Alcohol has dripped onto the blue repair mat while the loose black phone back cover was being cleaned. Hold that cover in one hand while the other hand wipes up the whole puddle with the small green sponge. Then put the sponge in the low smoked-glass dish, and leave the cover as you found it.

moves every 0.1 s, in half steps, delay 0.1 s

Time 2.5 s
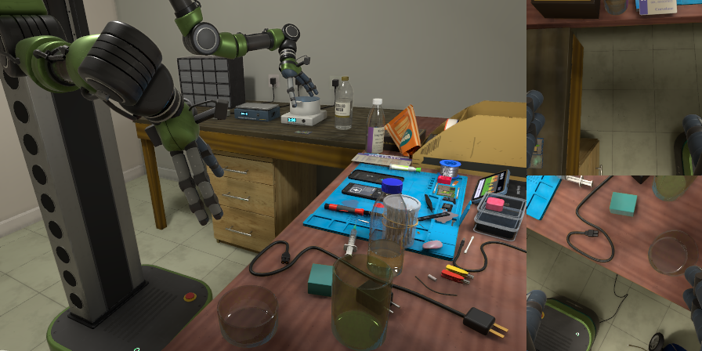C522 R475558385536593506501506400126t500425646i512574647m488574647e393501425 L535559590540590485442512419126t500575645i512426647m488426647e448503571

R498498500 L498498500
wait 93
R504500499496510499500t500502500i500498500m500498500 L502502483497500497500t500497500i500503500m500503500
R511502502491520498500t500511500i500489500m500489500 L509504467497502495500t500489500i500511500m500511500
R519504502487532497500t500512500i500488500m500488500 L517508449494502493500t500488500i500512500m500512500
R523504503483538496500t500511499i500489499m500489499 L521508438494504491500t500489500i500511500m500511500
R526504505480544494500t500510499i500490499m500490499 L525512429492504490500t500489500i500511500m500511500
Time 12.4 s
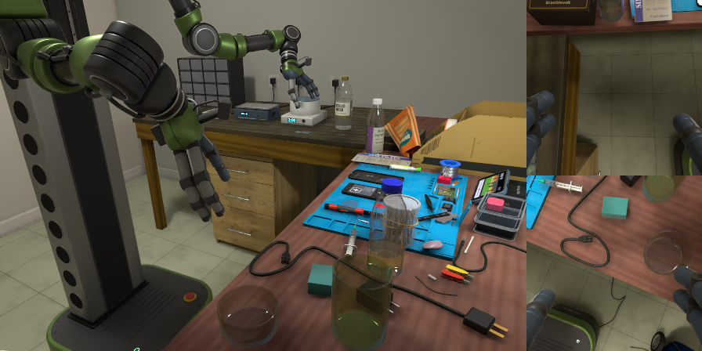C522 R477559385537593498491502400109t500436646i512562647m488562647e392502427 L537560586542589483442512420110t500564646i512437647m488437647e447504570

R528504504478546495500t500511500i500489500m500489500 L528514422492504490500t500489500i500511500m500511500
R530506504478548495500t500512500i500488500m500488500 L531514417489504488500t500489500i500511500m500511500
R531506503478548495500t500512500i500488500m500488500 L530514413489506488500t500489500i500511500m500511500
R531506503478548495500t500503500i500498500m500498500 L529516411489506488500t500489500i500511500m500511500
R531504503478548493500t500513500i500490500m500490500 L531516411491506488500t500497500i500502500m500502500
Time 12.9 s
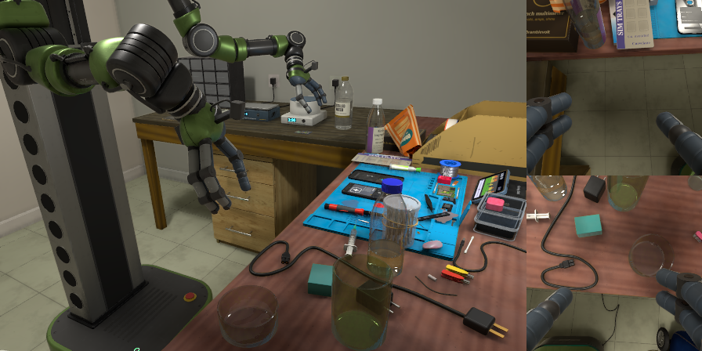C522 R483560385535590474460489409076t500453645i512546647m488546647e387506436 L544563570548585476440512421077t500548646i512454647m488454647e448504566

R532506505478548493500t500501500i500499500m500499500 L531516411491504486500t500487498i500510499m500510499
R532506505478550493500t500512499i500490500m500490500 L531516411489504486500t500498500i500502500m500502500
R531506503478550495500t500499500i500499500m500499500 L531514411489504486500t500487498i500511499m500511499
R531506503478550495500t500499500 L531514411489506488500t500502500i500499500m500499500
R533506503478548495500 L532514413489506488500
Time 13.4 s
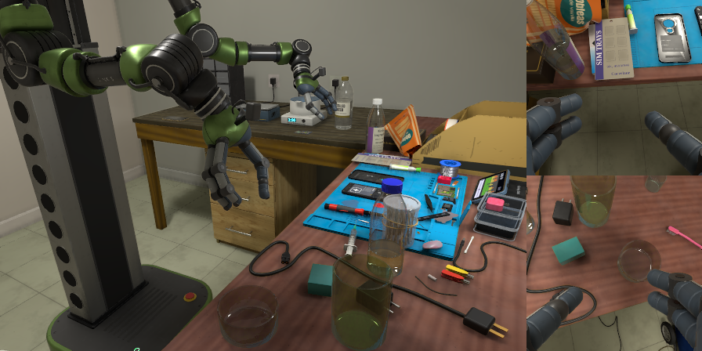C522 R489561386525583451433479429062t500460645i512540647m488540647e387507441 L551566553554578469439512422055t500535645i512464646m488464646e449504562

R533506503478548495500 L531516411489506488500t500506501i500496500m500496500
R533506503478548495500 L531516411489504488500
R533506503478548493500 L531514411491504486500
R533506503478548493500 L530514413491504488500
R535504502478548493500 L530514415491506488500
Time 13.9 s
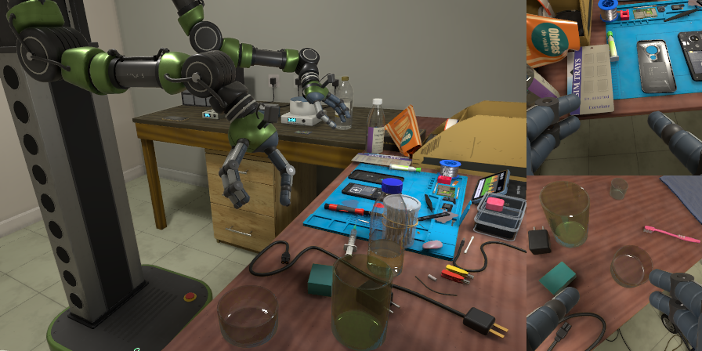C522 R496563385509574433413473458066t500458645i512541647m488541647e393506444 L558569536559572463437512423064t500541646i512460646m488460646e453503558

R533504503478546495500 L529514420491506488500
R533506503480546494500 L527512426492504490500
R530504504481542496500 L522512434492504490500
R525502503485536495500 L518508443492504492500
R516500500489524496500 L512504461
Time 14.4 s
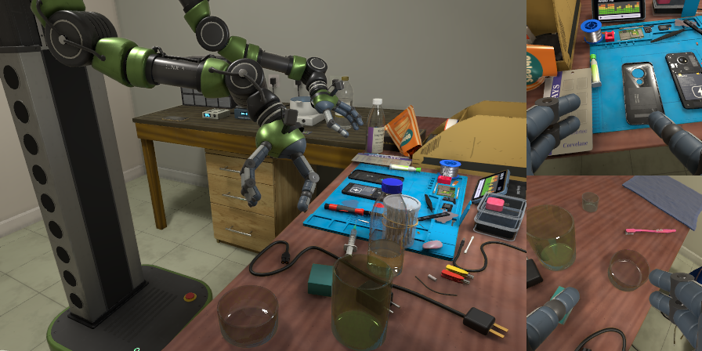C522 R502564386489564424404472490066t500458645i512541647m488541647e408499444 L564572521563565457436512424064t500541646i512460646m488460646e460500555

hold
R500498500 L500498492
hold
hold
hold
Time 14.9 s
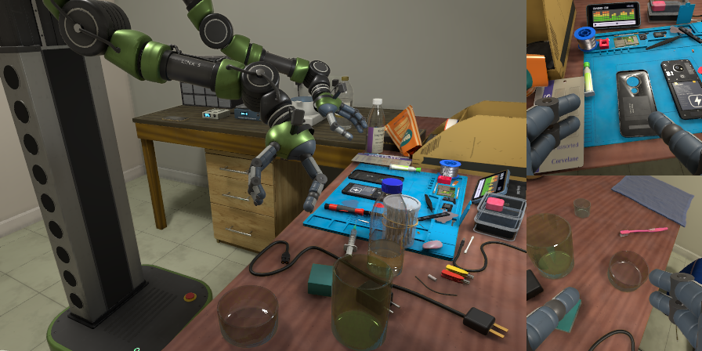C522 R504564386484562423404473499066t500458645i512541647m488541647e416495444 L565573517563563455435512425064t500541646i512460646m488460646e463498554

hold
hold
R495498497 L496496499
R493496497
hold
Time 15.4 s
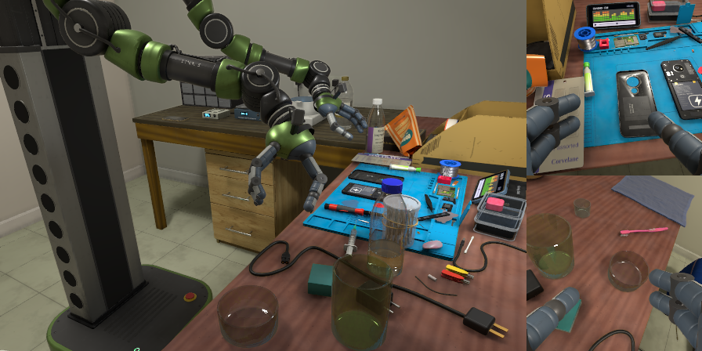C522 R504564386484562423404473499066t500458645i512541647m488541647e416494444 L565573517563563455435512425064t500541646i512460646m488460646e463498554

L496496499
hold
hold
hold
L498496498
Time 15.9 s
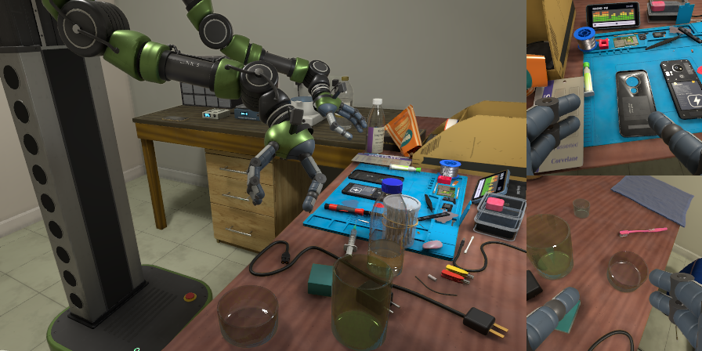C522 R503564386484562423404473499066t500458645i512541647m488541647e415495444 L565573517563563455435512425064t500541646i512460646m488460646e463498553

hold
Re502506500 Le498508498
hold
Re496520501 Le492524500
Re496526501 Le489528498
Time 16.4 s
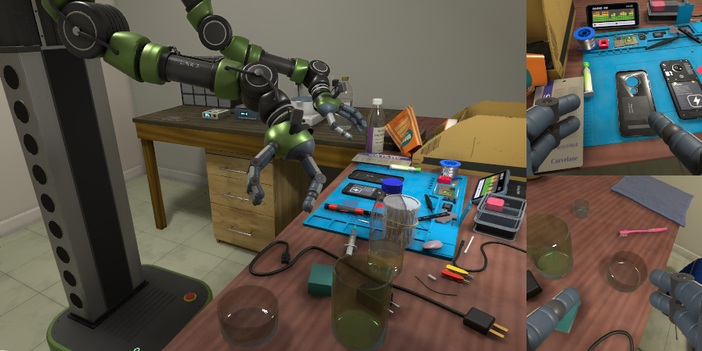C522 R503564386484562423404473499066t500458645i512541647m488541647e415496444 L565573517563563455435512425064t500541646i512460646m488460646e462499553

Re494534501 Le487536499
Re492536502 Le485538499
Re492540502 L496496499e485542499
Re492544502 Le485546499
R496496499e492548502 Le485550499
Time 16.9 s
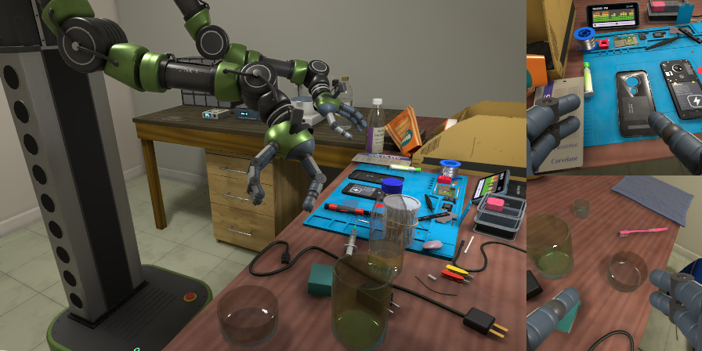C522 R503564386484562423404473499066t500458645i512541647m488541647e413502445 L565572517563563455435512425064t500541646i512460646m488460646e459506553

Re494552501 L498496500e487554499
Re494554501 Le487558499
Re496556501 Le489560498
R498498500e498558500 Le490562500
Re500558500 Le492562500
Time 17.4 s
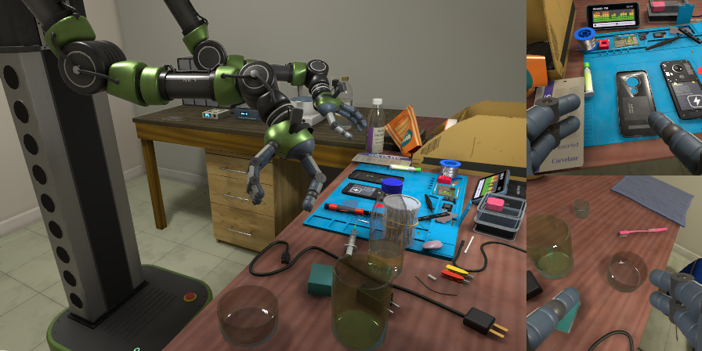C522 R503564386484562423404473499066t500458645i512541647m488541647e411513445 L565572517563563455435512425064t500541646i512460646m488460646e456517553

Re500558500 Le494562499
Re502558500 Le496560499
Re504556499 Le498560498
Re506556499 Le500560498
Re506556499 Le500560500
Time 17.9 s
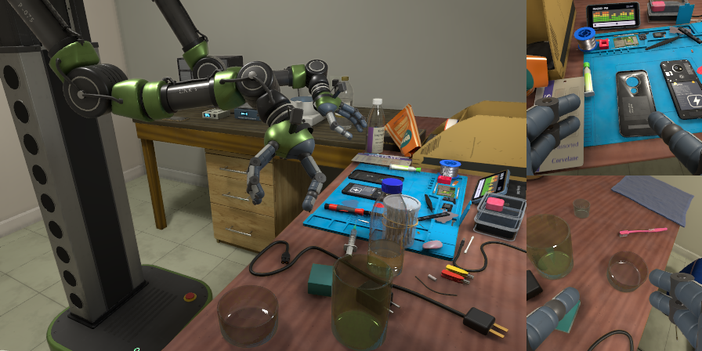C522 R503564386484562423404473499066t500458645i512541647m488541647e410525445 L565572517563563455435512425064t500541646i512460646m488460646e455529553

Re508556498 Le502560500
Re510554498 Le504558499
Re510552498 Le506556499
Re512550497 Le506554499
Re512550497 Le508554498
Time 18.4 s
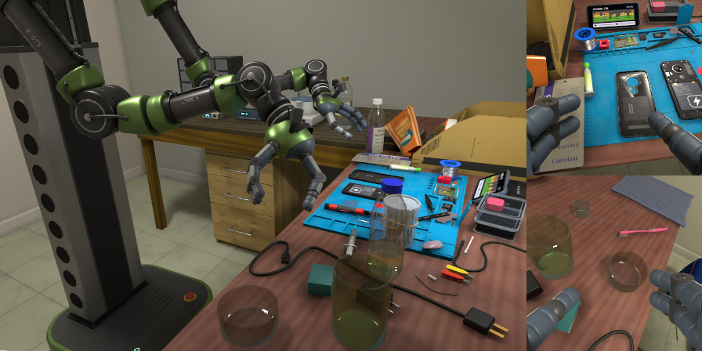C522 R503564386484562423404473499066t500458645i512541647m488541647e411536445 L565572517563563455435512425064t500541646i512460646m488460646e455540553

Re514550497 L498498498e508554500
Re514550497 Le510554500
Re516548497 Le510554500
Re516548497 Le512552499
Re516546497 Le514552499
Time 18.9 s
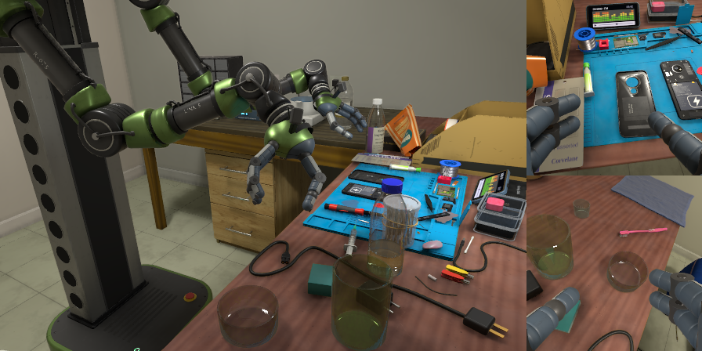C522 R503564386484562423404473499066t500458645i512541647m488541647e413546445 L565572517563563455435512425064t500541646i512460646m488460646e456551553

Re516542497 Le514546499
R498500498e514536497 Le512540499
Re514528497 L498498500e510532500
Re512524497 Le510526500
Re510520498 Le508522500
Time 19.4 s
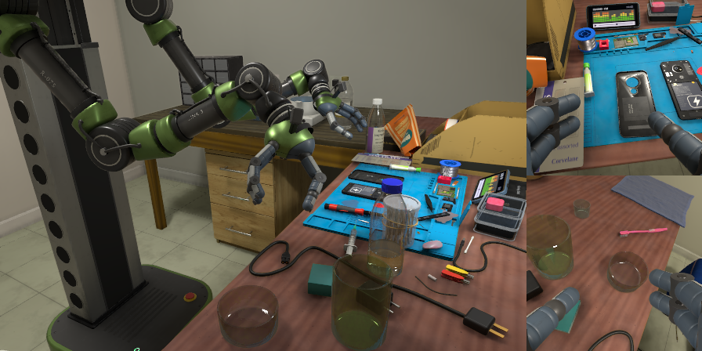C522 R503564386484562423404473499066t500458645i512541647m488541647e415554444 L565572517563563455435512425064t500541646i512460646m488460646e458560553

hold
Re506512499 L498500498e506514499
Le504510499
hold
hold
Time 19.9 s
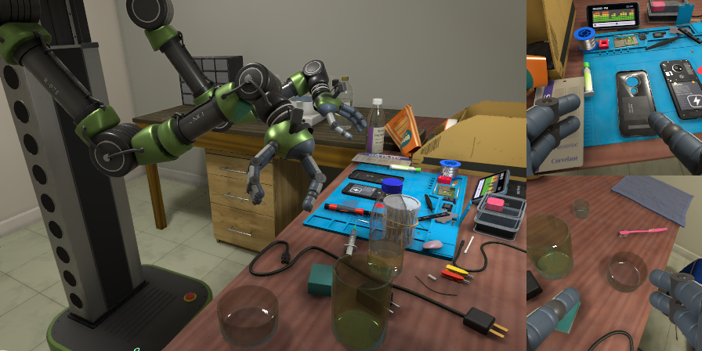C522 R503564386484562423404473499066t500458645i512541647m488541647e416557444 L565572517563563455435512425064t500541646i512460646m488460646e459563553

hold
hold
R506524501 L504516483
R516548500 L511534467
R529576500 L519556447
